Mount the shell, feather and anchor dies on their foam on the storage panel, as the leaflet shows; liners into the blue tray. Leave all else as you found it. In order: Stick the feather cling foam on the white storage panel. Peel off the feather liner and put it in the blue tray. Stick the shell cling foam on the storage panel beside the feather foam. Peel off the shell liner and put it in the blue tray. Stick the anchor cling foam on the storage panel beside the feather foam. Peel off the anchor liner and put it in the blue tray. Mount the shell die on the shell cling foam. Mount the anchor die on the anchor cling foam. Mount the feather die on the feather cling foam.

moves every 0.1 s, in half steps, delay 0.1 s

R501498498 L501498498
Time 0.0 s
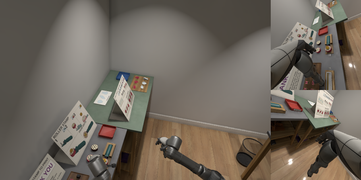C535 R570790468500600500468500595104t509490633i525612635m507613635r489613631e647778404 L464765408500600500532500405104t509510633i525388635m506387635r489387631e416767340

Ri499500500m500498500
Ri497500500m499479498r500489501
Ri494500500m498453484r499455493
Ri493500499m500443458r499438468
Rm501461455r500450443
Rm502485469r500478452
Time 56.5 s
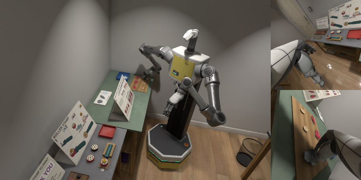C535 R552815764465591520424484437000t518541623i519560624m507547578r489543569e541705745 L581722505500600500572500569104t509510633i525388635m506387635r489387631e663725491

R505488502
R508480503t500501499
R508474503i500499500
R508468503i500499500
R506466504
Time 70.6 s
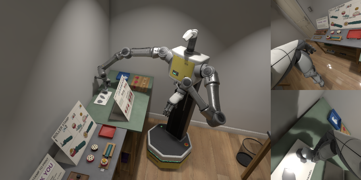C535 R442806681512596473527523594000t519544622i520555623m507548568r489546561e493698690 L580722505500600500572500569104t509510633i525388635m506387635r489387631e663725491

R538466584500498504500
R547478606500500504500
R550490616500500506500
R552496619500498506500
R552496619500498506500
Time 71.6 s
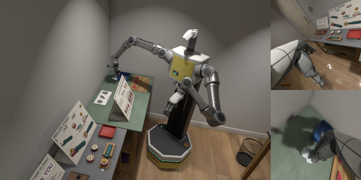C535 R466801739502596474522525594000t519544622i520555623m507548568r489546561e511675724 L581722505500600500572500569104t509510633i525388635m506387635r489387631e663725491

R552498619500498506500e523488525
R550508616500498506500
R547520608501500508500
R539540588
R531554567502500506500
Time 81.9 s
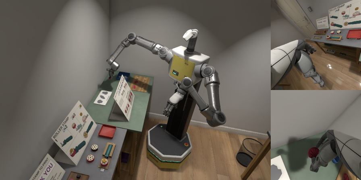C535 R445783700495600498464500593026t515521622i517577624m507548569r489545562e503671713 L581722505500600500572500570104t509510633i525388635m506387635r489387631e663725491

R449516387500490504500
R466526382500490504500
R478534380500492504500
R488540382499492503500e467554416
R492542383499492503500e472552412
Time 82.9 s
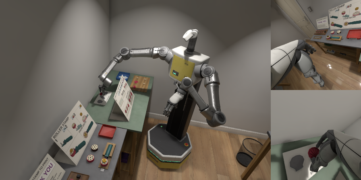C535 R432802645493600497451499587026t515521622i517577624m507548569r489545562e490696677 L581722505500600500572500570104t509510633i525388635m506387635r489387631e663725491

R502538471499498503500
R502520488499498503500
hold
hold
hold
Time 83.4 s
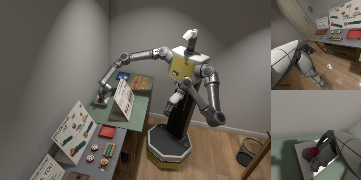C535 R431811638491600496449499586026t515521622i517577624m507548569r489545562e490704669 L581722505500600500572500569104t509510633i525388635m506387635r489387631e663725491

hold
Rt502505499
R502496499t502505499
Rt502505499
Rt502505499
Rt502505500
Rt502505500
R502498499t502505499
R496506495t502505499
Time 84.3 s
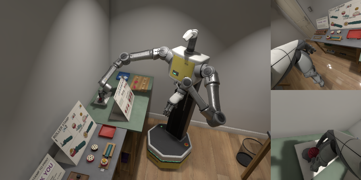C535 R431811638491600496449499586026t515521623i517577624m507548569r489545562e490704669 L581722505500600500572500569104t509510633i525388635m506387635r489387631e663725491

R490514491t502505499
R487520490498500501500t502505499
R490520491t503505499
R494516496t503505499
R500512500t503505499
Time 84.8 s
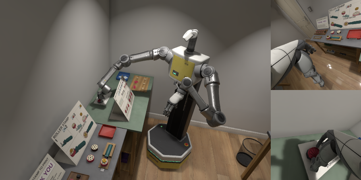C535 R428815636491600495449500586026t515521622i517577624m507548569r489545562e491709664 L581722505500600500572500569104t509510633i525388635m506387635r489387631e663725491

Rt503505499
Rt503505499
R502496499t503505499
Rt503505500i500494498
Rt502504500i500496499
R502498499t501501500i500499500
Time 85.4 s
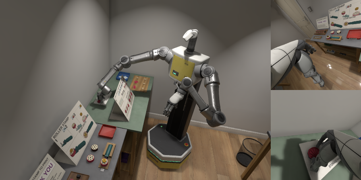C535 R428817636491599495449500586026t515521622i517577624m507548569r489545562e492710663 L581722505500600500572500569104t509510633i525388635m506387635r489387631e663725491

R502500499t500500499i500501500
Rt500499500
R503496501t500498500i500501500
R503490501t500498501i500503500m500500501r500500501
R503484501t499496503i500506501m500499505r500499505
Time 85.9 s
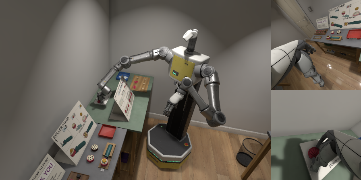C535 R428817636491599495449500586028t515520622i517578624m507548569r489545562e492710663 L581722505500600500572500569104t509510633i525388635m506387635r489387631e663725491

R504482500t499497502m500499508r500499506
R504482500t500499500m500499507r500499506
Rt500501499i499501500m500500505r500499504
Rm500500503
hold
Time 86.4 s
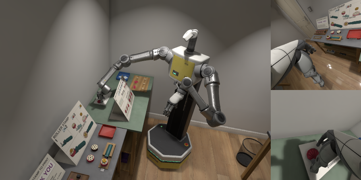C535 R428814636491599495449500586033t514517624i517584625m507547578r489544570e491708665 L581722505500600500572500569104t509510633i525388635m506387635r489387631e663725491

R503496501r500500501
R503496501502500499500t500501499i500498499
R502498499505500491500t501504499i501495499
R500500496510500483500t501508499i501492499
R501500497507500486500t501510499i501490499
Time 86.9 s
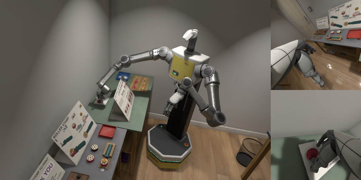C535 R428814636497600499449500586026t515522623i517579624m507547580r489543571e491709661 L581722505500600500572500570104t509510633i525388635m506387635r489387631e663725491

R503500497t502508500i501494500
Rt499496500i500499499
R504498500500500500500t500500499i501494499m500500499r500500498
R504500500t500502500i500498500m500500501r500501500
R506502498t500502500i500500501m500500501r500500501
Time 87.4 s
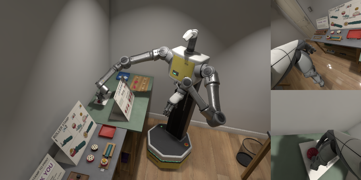C535 R428815636500600500449500586016t516527622i518570623m507547579r489544570e492710660 L581722505500600500572500569104t509510633i525388635m506387635r489387631e663725491

Rt500505499i500497499m500500498r500500499
R504500499t500502500i500501500m499500500r500499500
R503504501t500502500i500498500m499500500
R503508501i500502501m500500502r500500501
R503510501
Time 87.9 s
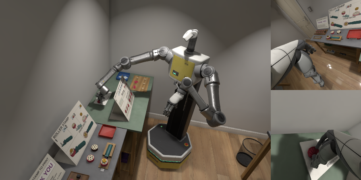C535 R428816635500600500449500586013t516530622i518571624m506547580r489543571e492711659 L581722505500600500572500569104t509510633i525388635m506387635r489387631e663725491

R504508500
R504506500
Ri499501501
hold
Rt500499501
Rt499497501i499504502
R504498500t499492501i499509502
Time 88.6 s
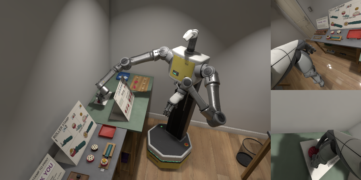C535 R428817635499600500449499586013t516530622i518571623m507547580r489543571e492712658 L581722505500600500572500569104t509510633i525388635m506387635r489387631e663725491

R504490500t498490501i498510502
R503480503i498510501
R503468503t500499500i499504500
R507458508500506500500i500498499
R517452515500516500500t500502499
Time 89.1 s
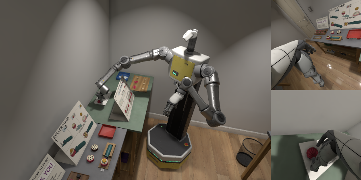C535 R429812636500600500450500587026t515522623i516581624m507547581r489543571e491707662 L581722505500600500572500569104t509510633i525388635m506387635r489387631e663725491

R529442536500530500500i500497499
R543438560500544500500t500501500
R554450586500556500500i500499500
R563470604499562498500
R566486612499562498500
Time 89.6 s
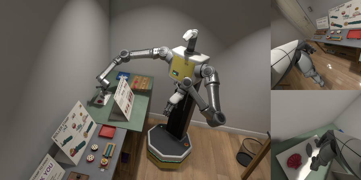C535 R439800652498600500488500599023t515523622i517578623m507547581r489543571e490698678 L581722505500600500572500569104t509510633i525388635m506387635r489387631e663725491

R567492615501564497500
R568494613499564498500
R569494615499564498500
R572494611499564498500
R578494609501564497500
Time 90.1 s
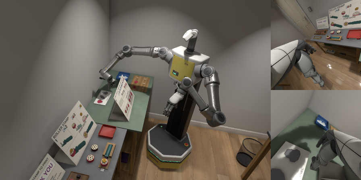C535 R455799678498600500537500593023t515524622i517578624m507547581r489543571e494694695 L581722505500600500572500569104t509510633i525388635m506387635r489387631e663725491

R583496605499564498500
R587498599500566500500
R595500593500566500500
R599500588499564498500
R604502583499564498500
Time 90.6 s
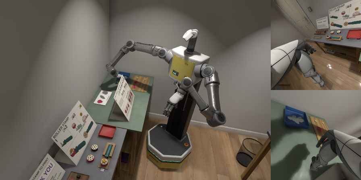C535 R479799705499600501585500553023t515524622i517578624m507547581r489543571e506685718 L581722505500600500572500569104t509510633i525388635m506387635r489387631e663725491

R607502580499564498500
R608502578499564498500
R608502578498564501500
R608504578498564501500
R606508576500562500500
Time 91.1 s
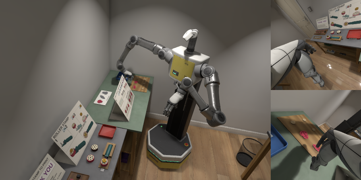C535 R506800725500600502600500500023t515524622i517578624m507547581r489543571e516674730 L581722505500600500572500569104t509510633i525388635m506387635r489387631e663725491

R593522566500556500500
R578538555500548500500
R554542539498534501500
R533536523498522501500
R515518511e501518502
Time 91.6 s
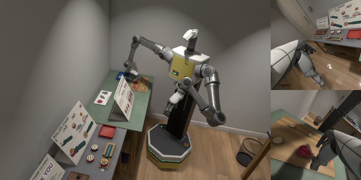C535 R523807737501600501594500465023t515524622i517578624m507547581r489543571e521676735 L581722505500600500572500570104t509510633i525388635m506387635r489387631e663725491

R508506503501504502500
hold
hold
R507510506
R508522514498500501500
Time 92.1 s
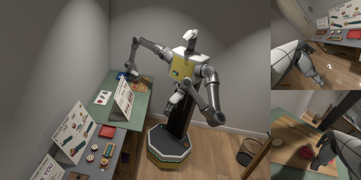C535 R524810738500600501592501462023t515524622i517578624m507547581r489543571e522678736 L581722505500600500572500570104t509510633i525388635m506387635r489387631e663725491

R508528514
R506524510
R504522505
R503518501
R502510499
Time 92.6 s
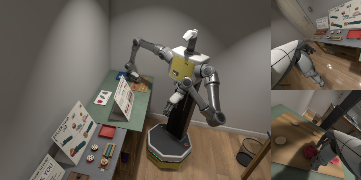C535 R525816740500600500592500462023t515524622i517578624m507547581r489543571e523684737 L581722505500600500572500569104t509510633i525388635m506387635r489387631e663725491

hold
hold
Rt500502500i500498500
R503500501t501505500i501495500
Rt501508500i501492500
Rt502510500i501490500
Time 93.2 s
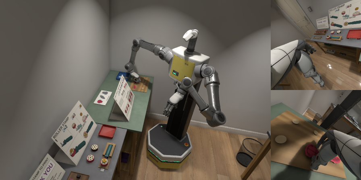C535 R525817740500600501592500462018t516527622i517574624m507547581r489543571e523686737 L581722505500600500572500569104t509510633i525388635m506387635r489387631e663725491

Rt500501500i500499500
Rt500503498i500497498m500500498r500500498
Rt500504498m500500496r500500497
Rt501506498i501495498r500500497
Rm500500497r500500497
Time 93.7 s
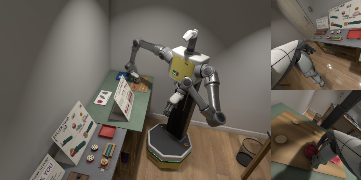C535 R525817740500600501592500462015t516529622i518572623m507547577r489543569e523686737 L581722505500600500572500569104t509510633i525388635m506387635r489387631e663725491

Rm500500497r500500497
Rm500500497r500500497
Rm500500497r500501497
R502496499t500506499m500500497r500501497
R502494499
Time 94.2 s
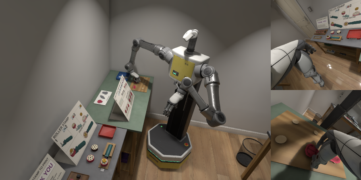C535 R525817740500600501592500462015t516529622i518572623m507547572r489544564e523686737 L581722505500600500572500569104t509510633i525388635m506387635r489387631e663725491

R502492499t500506499m500501498r500501498
R503486501
R503478501
R503468501
R502464499
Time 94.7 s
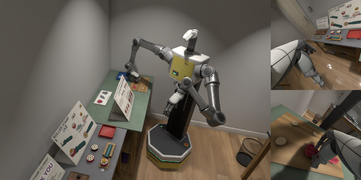C535 R525813740500600501592501462015t516529622i518572623m507548570r489545562e523681736 L581722505500600500572500570104t509510633i525388635m506387635r489387631e663725491

R502474499
hold
R503496501
hold
R500496500
R493482494499504498500
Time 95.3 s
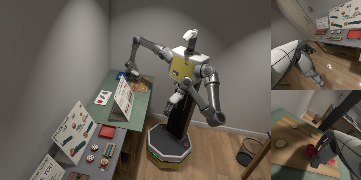C535 R525810740500600501592500462015t516529622i518572623m507548570r489545562e523678736 L581722505500600500572500569104t509510633i525388635m506387635r489387631e663725491

R481466486500512500500
R460456471500522500500
R439454455500532500500
R416468441500538500500
R404486433498542501500
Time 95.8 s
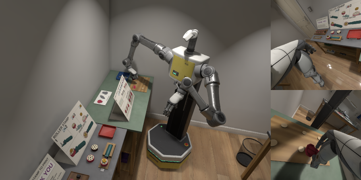C535 R512800731500600501582500443015t516529622i518572623m507548570r489545562e521672734 L581722505500600500572500570104t509510633i525388635m506387635r489387631e663725491

R398496428497544499500
R397498429499544498500
R398498428500544500500
R400498426501544502500
R400498426501544502500
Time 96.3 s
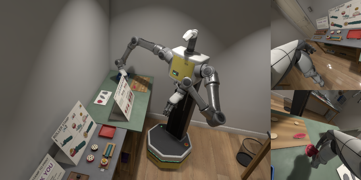C535 R485800713502600500554499416015t516529622i518572623m507548570r489545562e517681731 L581722505500600500572500569104t509510633i525388635m506387635r489387631e663725491

R398498428498544501500
R398500428498544501500e474542467
R398500428501544502500e473538464
R398498427501544502500
R401500430501544502500
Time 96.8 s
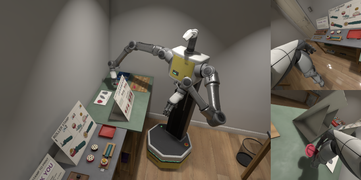C535 R458800694503600499517499402015t516529622i518572623m507548570r489545562e511692723 L581722505500600500572500569104t509510633i525388635m506387635r489387631e663725491

R401502430501544502500
R404510433501542502500
R420528444501538502500
R437544456501532502500
R460548471501522504500
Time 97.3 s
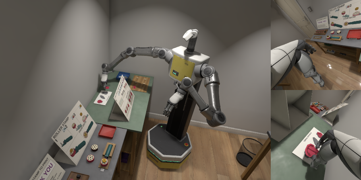C535 R435806679504600498482499402015t516529622i518572623m507548570r489545562e505707709 L581722505500600500572500569104t509510633i525388635m506387635r489387631e663725491

R478540483501514504500
R493524494
hold
hold
hold
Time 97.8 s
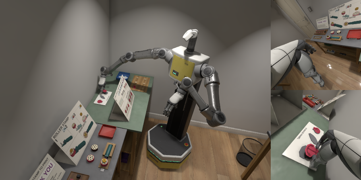C535 R432811676503600498476499403015t516529622i518572623m507548570r489545562e505714704 L581722505500600500572500569104t509510633i525388635m506387635r489387631e663725491

hold
R509506501501502502500
R515514500
R518518502502502499500
R515516500
R509514501
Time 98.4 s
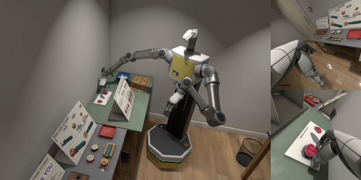C535 R434815677503600499475500403015t516529622i518572623m507548570r489545562e506715706 L581722505500600500572500570104t509510633i525388635m506387635r489387631e663725491

R506512500
hold
R503500501501500502500
R503496501
hold
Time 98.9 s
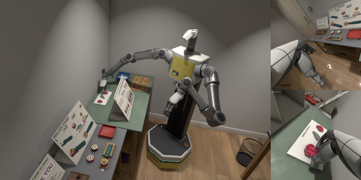C535 R434817677502600499475500403015t516529622i518572623m507548570r489545562e506717705 L581722505500600500572500569104t509510633i525388635m506387635r489387631e663725491

hold
R504498499t500504499i500496499m500500499
R504500499t500501500i500499500m500500499
Rt500499500i500501500m500500501
R503496501m500500501
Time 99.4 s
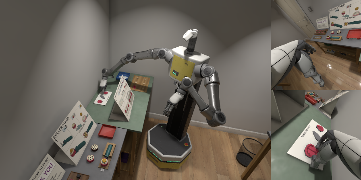C535 R434817677502600499475500403015t516529623i518572624m507548570r489545562e506717705 L581722505500600500572500569104t509510633i525388635m506387635r489387631e663725491

R503490501t500499500i500502500
R502486499t500497500i500502500m500500501r500499501
R504482499t499495500i499504500m500499505r500499505
R504482499m500500506r500499506
R504486500m500500506r500499506
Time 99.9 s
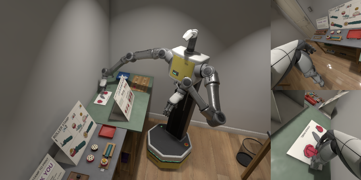C535 R434815677502600499475500403021t515525623i517576624m507547574r489544565e506714707 L581722505500600500572500569104t509510633i525388635m506387635r489387631e663725491

Rm500500504r500499504
Rm500499503r500500503
Rr500500502
Rt500502500i500498500m500500501
R506498498501500502500t501506500i501495500
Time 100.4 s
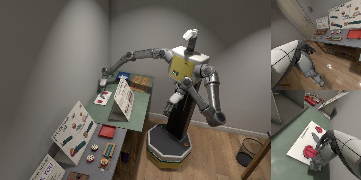C535 R435814677502600499475500403022t515524623i517577624m507547580r489543571e506713707 L581722505500600500572500569104t509510633i525388635m506387635r489387631e663725491

R508498499501500504500t501509500i501492500
R508500499t501505500i501495500
R508500499t501505500i500495500
R507500497t500503499i500497499
R508500499t501506498i501495498m500500497r500500497
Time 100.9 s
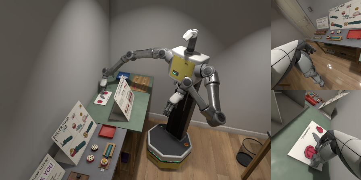C535 R436815676501600500475500403009t517533623i518569624m507547580r489543571e506712708 L581722505500600500572500569104t509510633i525388635m506387635r489387631e663725491

R508500499t500501500i500499500m500500501r500500501
R507500497t500502500i500498500m500501500r500501500
R506504498t500499501i500501501m500500502r500500501
R504508499
R504510500
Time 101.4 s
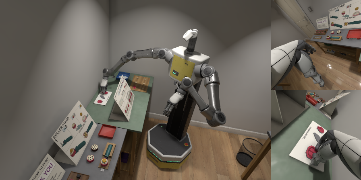C535 R437816676501600500475500403006t517535622i519567623m507547580r489544571e506713709 L581722505500600500572500569104t509510633i525388635m506387635r489387631e663725491

R504508499
R504506500501500502500i499500501
hold
hold
hold
R503498503t499495500i499505501
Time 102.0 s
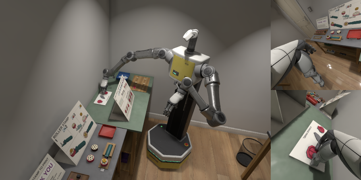C535 R437817676500600500475500403006t517535622i518566623m507547580r489543571e507714708 L581722505500600500572500569104t509510633i525388635m506387635r489387631e663725491

R503490503t498490500i498510501
R503478501t498488500i498515501
R504468500500498500500t499493500i499509500
R512458504500492500500i500502500
R524452507500482500500
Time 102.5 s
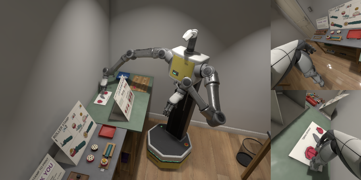C535 R437813676500600500476500403024t515523622i517580624m507547580r489543571e506710711 L581722505500600500572500569104t509510633i525388635m506387635r489387631e663725491

R548442518500462500500i500498500
R572438530500444500500
R598454541499432498500
R615476547499426498500
R626492551499422496500
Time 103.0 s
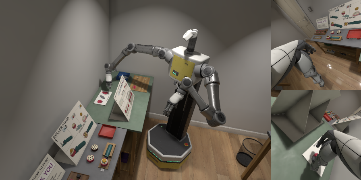C535 R456800684499600501525501403023t515523622i517578624m507547580r489543571e509693721 L581722505500600500572500569104t509510633i525388635m506387635r489387631e663725491

R628496552499422496500
R628498550501422497500
R626498551501422497500e506458510
R626498551501422497500
R626498551500422496500
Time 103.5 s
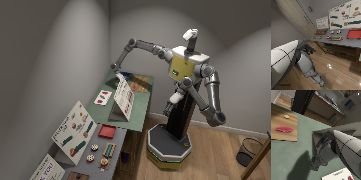C535 R485800695499600500577501436023t515523622i517578624m507547580r489543571e512683725 L581722505500600500572500570104t509510633i525388635m506387635r489387631e663725491

R628500552500422496500
R624502552501424497500
R610518544499432498500
R591534535501440497500
R563540524501456497500
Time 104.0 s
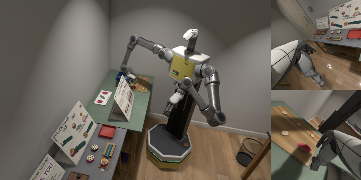C535 R517804708499600500600501501023t515523622i517578624m507547580r489543571e514676728 L581722505500600500572500570104t509510633i525388635m506387635r489387631e663725491

R538536515501472497500
R518522508502486499500
R510508503
hold
R504498500500500500500
